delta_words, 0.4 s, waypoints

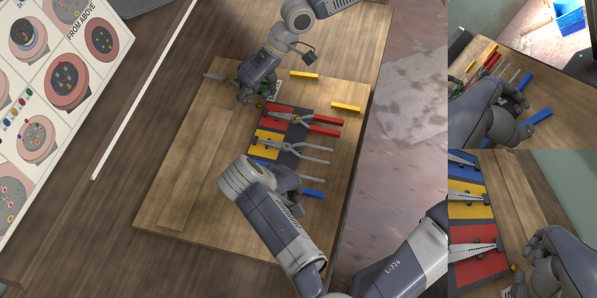R 30 1064 1031, 0 100 0, -89 0 -45, 12, tips 17 28 106, 18 66 107, 6 43 74, -10 40 66, -21 39 60. L 73 1041 697, 0 100 -1, -63 0 -77, 24, tips 15 -28 125, 23 -66 125, 7 -66 126, -10 -40 66, -21 -39 59. Base. Camera 1094, -4 77 64, 100 5 0

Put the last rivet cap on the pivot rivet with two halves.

R down 21 away 1 tipaway 0 open 1t500500500i500501500m501500500r500500500l500500500 L right 0t500500500i500500500m500500500r500500500l500500500 B500500500
